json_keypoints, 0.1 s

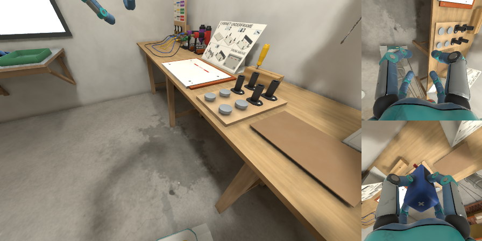R 473 -663 422, 1 -1 -100, -29 96 -1, 34, tips 0 -24 122, 23 0 122, 0 24 122, -25 0 122. L 534 16 325, 6 -43 -90, 80 -52 30, 56, tips 0 34 123, 34 0 123, 0 -35 123, -35 0 123. Base. Head -15 42. Camera 159 -22 322, 72 -19 -67, -26 -97 0
{"right": {"points": [472.7, -662.0, 542.1, 481.3, -689.3, 422.4, 465.4, -637.2, 421.8], "thumb": [0.0, -23.7, 121.7], "index": [22.5, 0.0, 122.3], "middle": [0.0, 24.1, 122.2], "ring": [-25.4, 0.0, 122.1]}, "left": {"points": [526.5, 67.3, 432.7, 563.7, -3.9, 335.9, 503.6, 35.7, 313.1], "thumb": [0.0, 34.1, 122.8], "index": [33.9, 0.0, 123.4], "middle": [0.0, -34.8, 123.3], "ring": [-34.6, 0.0, 122.9]}, "base": [0.0, 0.0, 0.000], "head": [-0.261, 0.733]}

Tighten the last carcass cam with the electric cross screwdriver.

{"right": {"points": [470.5, -661.5, 544.0, 477.2, -681.9, 424.2, 465.6, -643.8, 423.7], "thumb": [0.0, 13.7, 92.0], "index": [-24.9, 0.0, 71.5], "middle": [0.0, -24.1, 73.1], "ring": [23.3, 0.0, 73.3]}, "left": {"points": [524.8, 67.5, 433.4, 562.4, -3.8, 336.8, 501.9, 36.1, 313.7], "thumb": [0.0, 34.9, 122.8], "index": [34.8, 0.0, 122.7], "middle": [0.0, -34.7, 123.4], "ring": [-34.8, 0.0, 123.2]}, "base": [-59.1, -0.3, 0.003], "head": [-0.259, 0.733]}
